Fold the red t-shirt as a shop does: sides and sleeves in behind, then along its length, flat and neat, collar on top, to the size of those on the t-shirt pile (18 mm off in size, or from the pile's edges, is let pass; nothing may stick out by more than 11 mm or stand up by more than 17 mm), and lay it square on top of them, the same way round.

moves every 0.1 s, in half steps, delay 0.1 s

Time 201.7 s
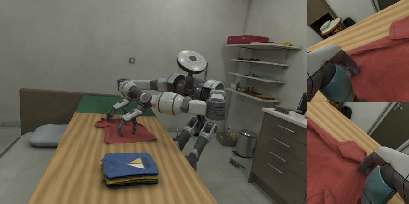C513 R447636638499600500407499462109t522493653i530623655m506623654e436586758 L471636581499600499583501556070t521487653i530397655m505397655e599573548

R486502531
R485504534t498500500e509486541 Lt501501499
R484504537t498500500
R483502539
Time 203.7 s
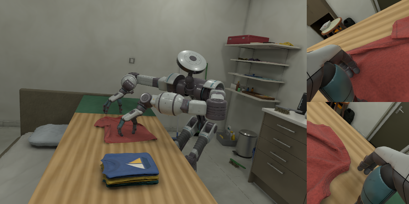C513 R430630674498600500413498451109t521493653i530623655m506623654e455574803 L471636581499600499583501556071t521488653i530397655m506396654e599573548

R491474496498486501500
R492474493498488501500 Lm499500500
R492476493498488501500
R492478491500488500500 Lt500500501
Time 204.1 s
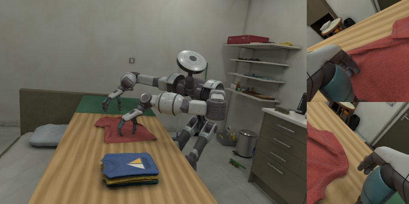C513 R429625673498600499418498443109t521493653i530623655m506623654e456572805 L471636581499600499583501556071t521487653i530397655m506396654e599573548

R493478488500490500500
R495480487500490500500 Lt501499501
R497482486500490500500
R496482484498490501500
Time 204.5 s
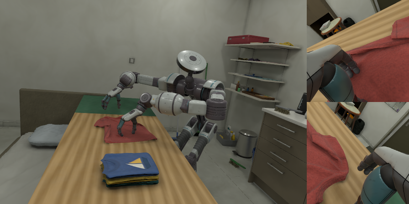C513 R428621671498600498423497437109t521493653i530623655m506623654e456572805 L471636581499600500583501556070t521487654i530397655m505397654e599573548

R497484483498492501500 Lm501500500
R497486483500492500500 Li499501500
R497486483500494500500
R497488483500494500500
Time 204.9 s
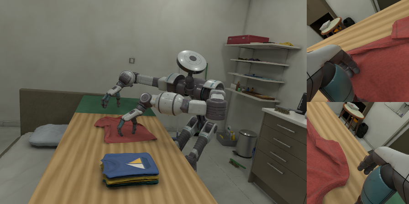C513 R427617667498600498427497432109t521493653i530623655m506623654e454572803 L471636581499600500583501556070t521487654i530397655m506397654e599573548

R499494489
Lt500500499
hold
Li501500500
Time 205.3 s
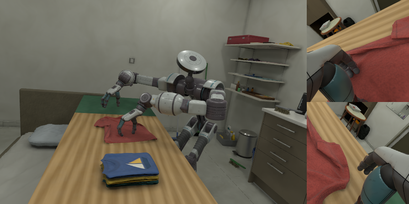C513 R427616666498600498428497431109t521493653i530623655m506623654e453573801 L471636581499600500583501556070t521487653i529397655m506397654e599573548

Rm500499500 Lt500498500i501501500m500501501
R491500489500496500500t500504500i500496500m500495500 L500506500t500495500i500505500m500505500
R484500479500492500500 L500504500t500494500
R476498470500490500500t500504500i500497500m500495500 L500500500i500505500m500505500
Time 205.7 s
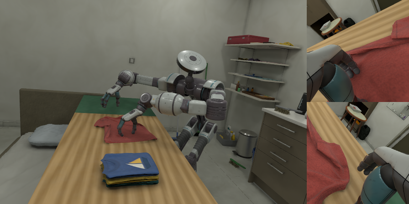C513 R426616665498600498429497429104t521496654i530620655m506620654e453573801 L471636581499600499583501556065t521485653i530400655m506399654e599573548

R474498466498490501500t500503500i500497500m500495500e482500473 L500496500t500495500i500505500m500505500
R475496459498488501500t500503500i500497500m500495500 L500492500i500505500m500505500
R473496456498486501500t500503500i500497500m500495500 L500488500t500496500i500505500m500505500
R471498450500484500500t500503500i500497500m500495500 L499486498t500497500i500505500m500505500
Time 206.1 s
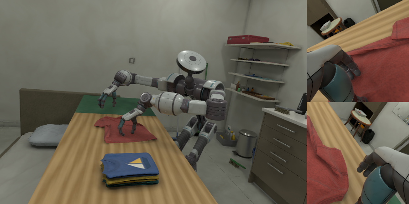C513 R421615657498600497435496424094t521500654i530616655m506614654e449573795 L471635581499600499583501556054t522480653i530406655m506406654e599573548

R469500446500484500500t500503500i500497500m500495500 L499488498502500499500t500496500i500505500m500505500
R470500439498482501500t500503500i500497500m500495500 L498488501i500505500m500505500
R472500435498480501500t500503500i500497500m500495500 L498488501t500496500i500505500m500505500e498486501
R475498431499480503500t500503500i500497500m500495500 L498486501i500505500m500505500
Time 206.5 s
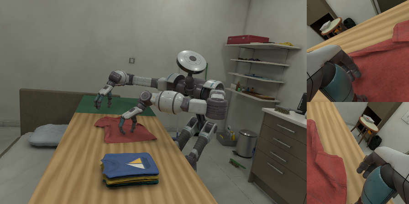C513 R415615645498600497445496416085t521504654i530612655m506607654e444576785 L471633581499600500583501556044t522476653i530412655m506412654e599571548

R477498428499480503500t500503500i500497500m500495500 L499486498t500496500i500505500m500505500
R482500423498480501500i500497500m500495500 L500488500i500505500m500505500
R484500419498480501500t500503500i500496500m500495500e476506426 L498488501502498499500t500496500i500505500m500505500
R489502416498482501500m500495500e479506427 L495488503t499496500i500505500m500505500
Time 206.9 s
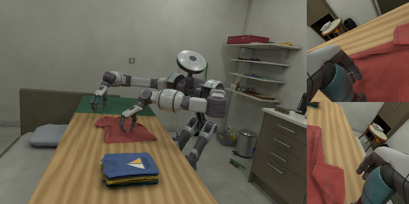C513 R411614630498600496458496409077t521507654i530608655m506601655e439578771 L471630581499600500583501556033t522472653i530418655m506418654e599569548

R494500416498484501500t500503500i500496500m500495500e481506421 L495488503500498500500t499496500i500505500m500505500
R499502413498488501500t500503500i500496500m500495500e483508418 L494488501500498500500t500496500i500505500m500505500
R500504410498492501500t500503500i500496500m500495500e486504414 L492488502500496500500t500496500i500506500m499505500
R503508408498494501500t500504500i500496500m500495500 L490488503t500496500i500506500m499505500
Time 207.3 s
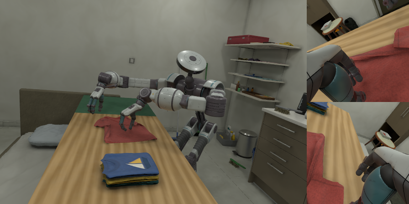C513 R410615613499600495468495405068t521510654i530603655m506594655e435579754 L470627582500600501582500557022t521467653i530425655m506425654e598568548

R504510410498494501500i500496500m500495500 L491490505t500496500i500506500m500505500
R507512411498494501500t500504500i500495500m500495500 L491490505500498500500t500496500i500506500m500505500
R510514412501496502500t500504500i500495500m500495500 L491490505t500495500i500506500m500505500
R511514413501496502500t500504500i500495500m500495500 L490492506t500495500m500505500
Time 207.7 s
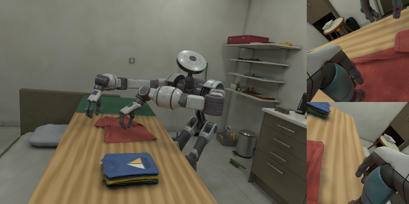C513 R411617594499600495472495404058t521515654i530598655m506588655e433581736 L468625582500600500581500559010t521462653i530432655m506431655e595567549

R513514417498496501500t500505500i500494500m500495500 L490492503500498500500t500495500
R513514421498496501500t500505500i500494500m500495500e507502432 L490494503t500495500
R514514428498496501500t500506500i500494500m500495500 L491494505t500495500
R514510432498496501500t500506500i500494500m500495500 L491496505t500495500
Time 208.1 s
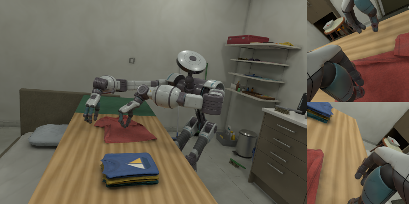C513 R414620577499600496475496403045t521520654i529590655m506582655e434582719 L466624583500600501580500560000t522456653i530436655m506435655e593566550

R516512438498496501500t500506500i500494500m500495500 L493496504500498500500t500495500
R515512445t500506500i500494500m500495500 L493496504t500495500
R513510454501498502500t500506500i500493500m500495500 L493496504t500496499i500503499m500502500
R508506470t500507500i500493500m500495500 Lt501484494i500512495m501506497
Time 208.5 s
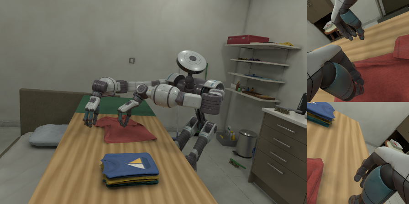C513 R417622565499600495477495403031t522528654i529583655m506575655e436583707 L464623584500600501580500561000t522451653i530435655m506435655e591566551

R503502489498498501500t500507500i500493500m500495500 Lt502478491i499516493m501507496
Rt500507500i500493500m500495500 Lt502486495i499510496m500503498
Rt500507500i500493500m500495500 Lt501495498i500505498m499500500
Rt500507500i500493500m500495500 Lt500501499i501501499m500498501
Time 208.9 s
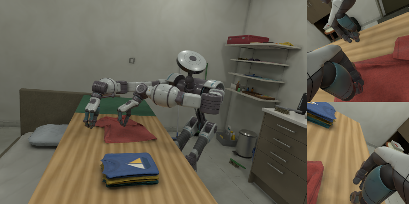C513 R418623562499600495478495402014t522536654i529574655m506569655e437584703 L464623584500600501580500561000t521448652i529436655m506439653e590566551

Rt500507499i500493499 Lm500498501
Rt499507499i500494499 L501502497i500501500
Rt499506500 Lt500499500i500501500
hold
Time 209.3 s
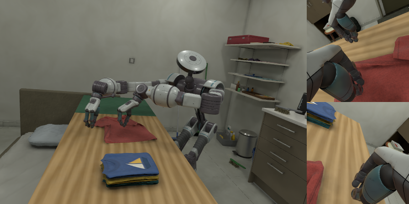C513 R418623562499600495478495402000t521545653i529565654m506565655e437584703 L464623584500600501580500561000t521451652i531435655m506437654e590566551

Rt500505500 Lt501495499i499504498m500501499
Rt501503499i500498500m500499500 Lt502488496i499508496m500503498
Rt502513496i500491497m500495498 Lt501495499i500503499m500501500
Rt503524490i499483493m500492496 Lt501500500i500501500m500499501 B498498500
